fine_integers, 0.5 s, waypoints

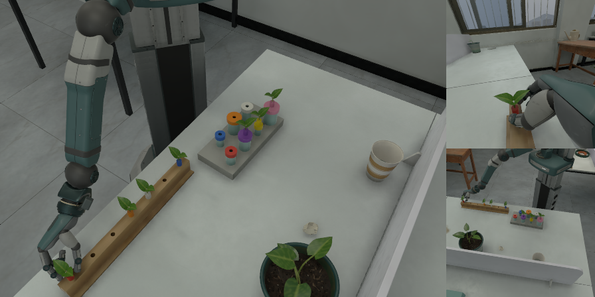R 690 -381 74, 69 16 -70, 22 -98 -1, 14, tips 15 26 124, 15 68 125, 6 43 74. Base. Camera 1124 -114 938, -62 17 -76, 26 97 0
69009,-38091,7366,-28033,-3028,-11658,1430,1496,2616,12401,1526,6768,12544,580,4325,7391,0,0,0

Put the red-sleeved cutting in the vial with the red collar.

69356,-37983,6955,-28063,-3061,-11661,850,1495,3016,12401,1526,6268,12544,567,4314,7389,-5,0,-2
